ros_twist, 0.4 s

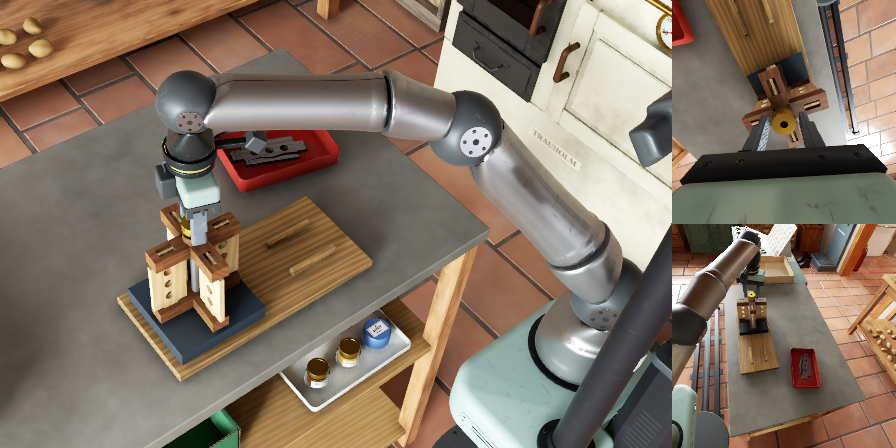R 435 483 218, 0 0 -100, -96 28 0, 43. Base. Camera -283 911 1183, 47 -46 -75, -62 -78 9

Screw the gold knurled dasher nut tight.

twist: {linear: {x: 0.001, y: 0.001, z: 0.000}, angular: {x: 0.00, y: 0.00, z: 2.06}}
gripper: {position: 0.043}
cmd_vel: {linear: {x: 0.000, y: 0.000}, angular: {z: 0.000}}
